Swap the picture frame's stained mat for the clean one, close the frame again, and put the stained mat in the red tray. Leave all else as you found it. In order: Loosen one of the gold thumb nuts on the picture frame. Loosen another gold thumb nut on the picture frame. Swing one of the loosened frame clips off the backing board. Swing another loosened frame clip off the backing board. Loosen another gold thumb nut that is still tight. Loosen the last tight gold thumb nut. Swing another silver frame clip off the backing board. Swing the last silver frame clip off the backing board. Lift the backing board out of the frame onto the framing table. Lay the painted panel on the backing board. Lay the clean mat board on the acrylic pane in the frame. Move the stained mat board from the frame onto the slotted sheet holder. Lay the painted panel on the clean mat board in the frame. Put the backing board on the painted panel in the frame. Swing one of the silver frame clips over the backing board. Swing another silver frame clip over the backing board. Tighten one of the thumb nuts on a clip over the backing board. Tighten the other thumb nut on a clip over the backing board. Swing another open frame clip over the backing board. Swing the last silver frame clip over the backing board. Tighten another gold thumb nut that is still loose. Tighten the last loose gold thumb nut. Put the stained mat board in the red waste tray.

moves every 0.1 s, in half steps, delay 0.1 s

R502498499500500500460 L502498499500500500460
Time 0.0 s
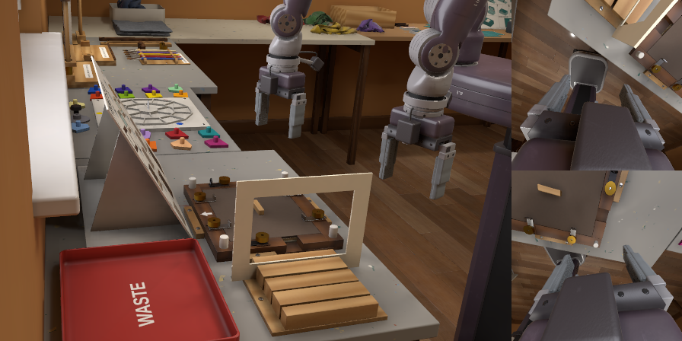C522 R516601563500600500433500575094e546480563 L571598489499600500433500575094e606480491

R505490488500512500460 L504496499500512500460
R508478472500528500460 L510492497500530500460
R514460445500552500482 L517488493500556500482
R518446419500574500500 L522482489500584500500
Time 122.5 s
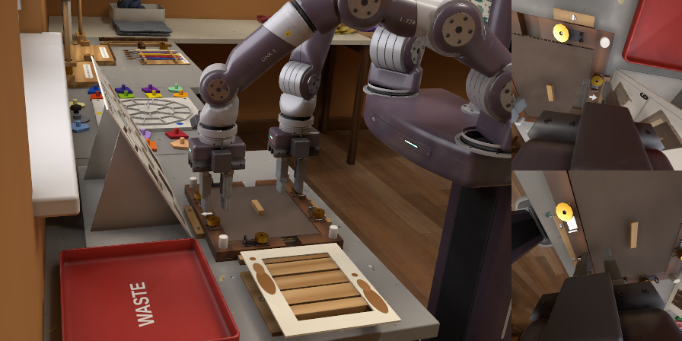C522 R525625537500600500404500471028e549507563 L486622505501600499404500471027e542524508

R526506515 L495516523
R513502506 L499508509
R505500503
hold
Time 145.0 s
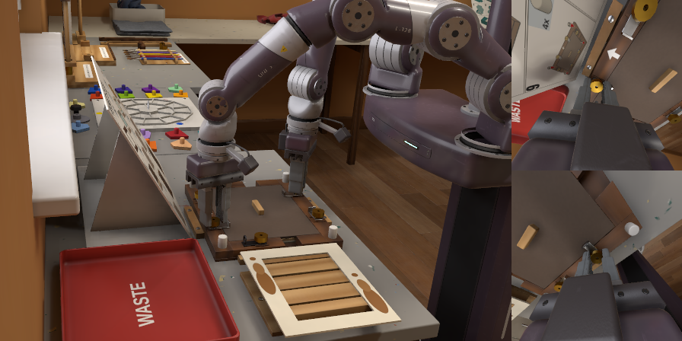C522 R528629548500600500539500592022e548507566 L486628504500600500589500545024e541529507

R504498501500620500500 L500498500500620500500
R504498501500620500500 L500498500500620500500
R504498501500620500500 L501498502501620502500
R503498501500620500500 L501498502501620502500
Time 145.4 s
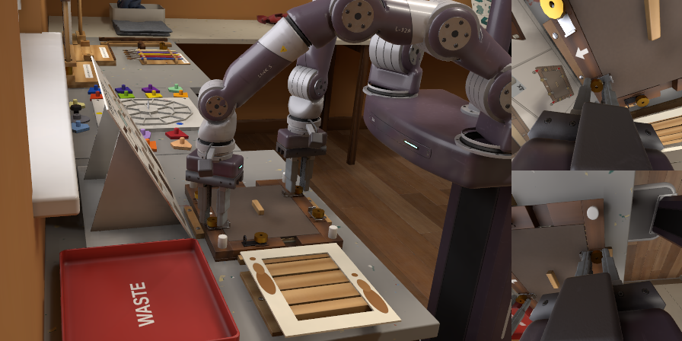C522 R528629548500600500596500528022e548507566 L486628504500600500591500459024e541529507

R502498499500620500500 L501498502503620501500
R502498499500606500511 L500498500503606501510
R502498499500562500500 L502498499503562501500
L503498501500520500500
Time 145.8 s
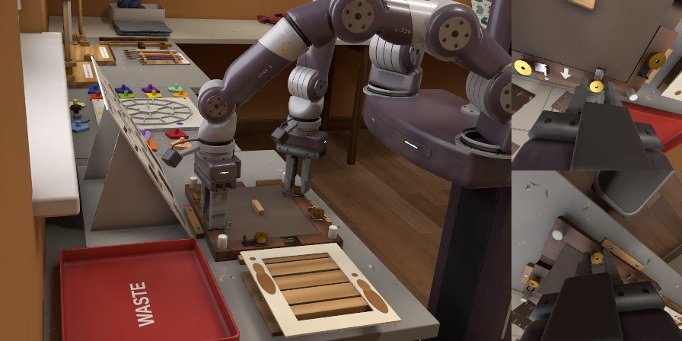C522 R528629548500600500587500451033e548507566 L486628504500600500535500406034e541529507

R503498501500502500500 L503498501500502500500
R503498501500486500500 L503496501500486500500
R501496502500440500500 L502494499500442500500
R501494502500400500500 L500492500500400500500
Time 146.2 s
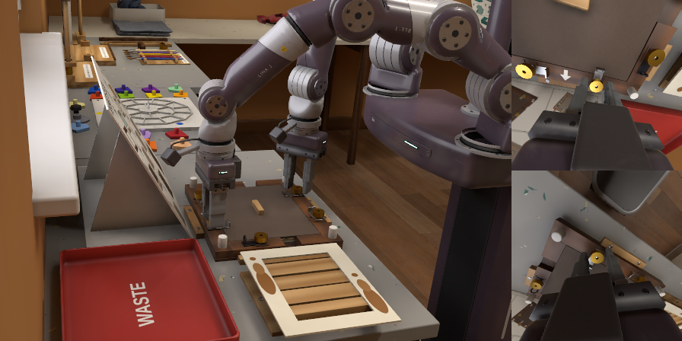C522 R528629548500600500590500456033e548507566 L486628504500600500540500408034e541529507

R503492501500382500500 L501492502498382501500
R503492501500380500500 L503492501498380501500
R502494499500380500500 L503496501498380501500
R502498499500380500500 L502498499500380500500
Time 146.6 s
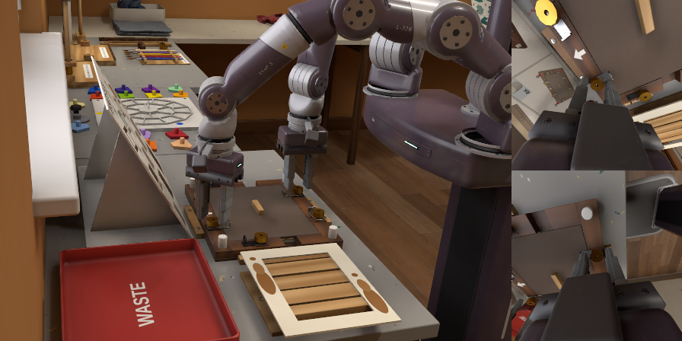C522 R528627548500600500592500539033e549506567 L486627504500600500595500470034e542528507

R502500499499380498500 L502498499500380500500
R501498502500380500500 L502498499500380500500
R501498502500380500500 L503498501500380500500
R503498501500380500500 L503498501498380501500
